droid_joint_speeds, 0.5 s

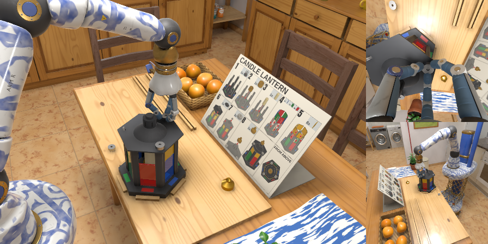R joints -21 35 -38 88 22 67 26, 556 -39 203, -2 0 -100, 68 -73 -2, 18, tips 0 -16 145, 19 6 146, -13 9 145. Torso joints 499. Base. Camera -13 -537 763, 63 48 -61, 62 -78 3

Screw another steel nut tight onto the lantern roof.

[-0.02, 0.01, -0.04, 0.00, 0.03, 0.01, 0.19, 0.98, 0.000, -0.002, 0.003, -0.002, 0.004, 0.000, -0.002, 0.000, 0.002, 0.000, 0.000, 0.000, 0.000]
